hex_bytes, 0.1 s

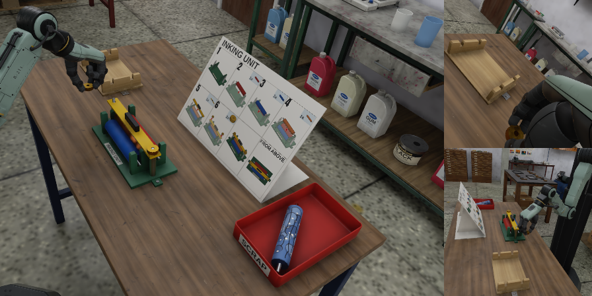R -324 658 987, 0 100 1, 62 -1 78, 19, tips 20 38 149, 30 76 150, 7 76 150, -14 51 69. Camera 776, 8 66 75, 99 -12 0

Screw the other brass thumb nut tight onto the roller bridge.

77B8117B7818808696F5D800800800800800800800800800800800800
